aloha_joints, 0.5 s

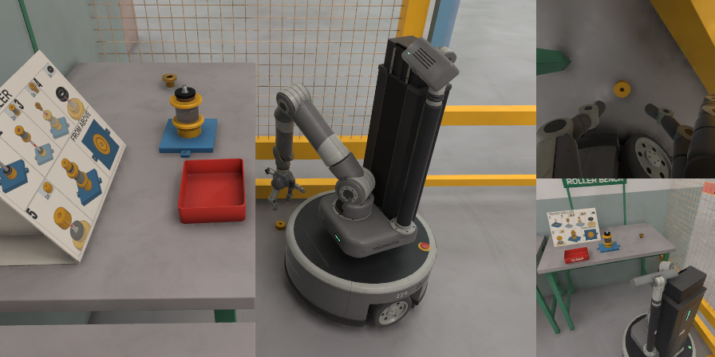R joints 54 41 -25 124 38 27 33, 165 -416 151, 0 0 -100, -91 -42 0, 66, tips 0 -46 175, 30 123 158, 0 43 178, -30 125 157. Torso joints 125. Camera 850 1088 1490, -31 -75 -59, -93 37 1
[0.937, 0.722, -0.432, 2.164, 0.656, 0.475, 0.583, 0.43, 0.000, -0.046, 0.175, 0.030, 0.123, 0.158, 0.000, 0.043, 0.178, -0.030, 0.125, 0.157, 0.125]

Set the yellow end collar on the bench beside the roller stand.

[0.921, 0.702, -0.451, 2.169, 0.632, 0.495, 0.596, 0.44, 0.000, -0.046, 0.176, 0.030, 0.124, 0.157, 0.000, 0.043, 0.178, -0.030, 0.125, 0.157, 0.080]
